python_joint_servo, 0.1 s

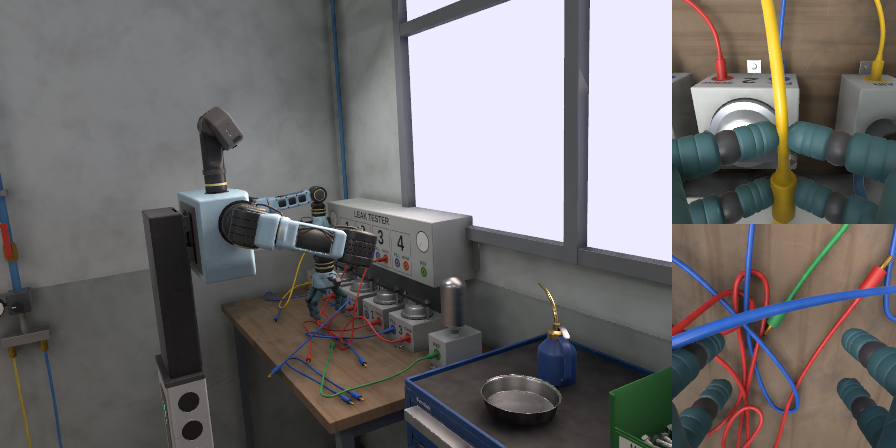R joints 73 27 -95 113 71 -85 -96, 354 -34 125, 0 -1 -100, -100 -7 1, 72, tips 18 -44 131, 19 43 131, -19 45 131, -19 -44 131. L joints 69 54 -60 67 74 -98 -81, 548 426 222, -1 0 -100, 0 100 0, 2, tips 19 8 108, 19 -10 108, -19 -12 107, -19 12 107. Torso joints 825. Base. Camera -269 -1464 674, 42 89 -17, 90 -44 -7
right.servo_j([1.274, 0.467, -1.665, 1.977, 1.237, -1.479, -1.671])
right.gripper.move(0.072)
right.move_thumb(0.018, -0.044, 0.131)
right.move_index(0.019, 0.043, 0.131)
right.move_middle(-0.019, 0.045, 0.131)
right.move_ring(-0.019, -0.044, 0.131)
left.servo_j([1.212, 0.949, -1.044, 1.177, 1.291, -1.706, -1.413])
left.gripper.move(0.002)
left.move_thumb(0.019, 0.008, 0.108)
left.move_index(0.019, -0.010, 0.108)
left.move_middle(-0.019, -0.012, 0.107)
left.move_ring(-0.019, 0.012, 0.107)
torso.move(0.825)
base.move(0.000, 0.000, 0.000)

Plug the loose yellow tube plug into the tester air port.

right.servo_j([1.274, 0.468, -1.665, 1.979, 1.236, -1.479, -1.669])
right.move_thumb(0.019, -0.044, 0.131)
right.move_index(0.019, 0.044, 0.131)
right.move_ring(-0.019, -0.045, 0.130)
left.servo_j([1.212, 0.949, -1.044, 1.180, 1.291, -1.706, -1.412])
left.gripper.move(0.000)
left.move_thumb(0.019, -0.009, 0.091)
left.move_index(0.019, 0.014, 0.081)
left.move_middle(-0.019, 0.011, 0.083)
left.move_ring(-0.019, -0.011, 0.082)
